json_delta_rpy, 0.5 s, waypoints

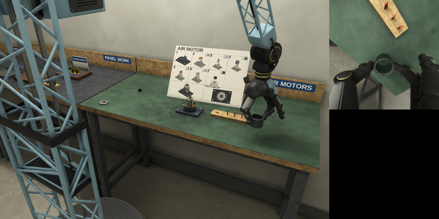R 473 -612 94, 3 -3 -100, 78 -63 4, 47, tips 0 -37 175, 30 99 175, 0 33 178, -30 99 175. Camera -506 -778 625, 75 47 -47, 53 -85 -2

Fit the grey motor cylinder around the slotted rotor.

{"arm": {"position": {"x": 17.9, "y": 96.8, "z": 27.4}, "rotation": {"roll": 0.0, "pitch": 0.2, "yaw": 37.1}, "grip": 0.21, "thumb": {"thumb_x": 0.0, "thumb_y": 30.8, "thumb_z": -9.9}, "index": {"index_x": 0.0, "index_y": -0.2, "index_z": 0.1}, "middle": {"middle_x": 0.0, "middle_y": -45.1, "middle_z": -20.0}, "ring": {"ring_x": 0.0, "ring_y": -0.2, "ring_z": 0.1}}}
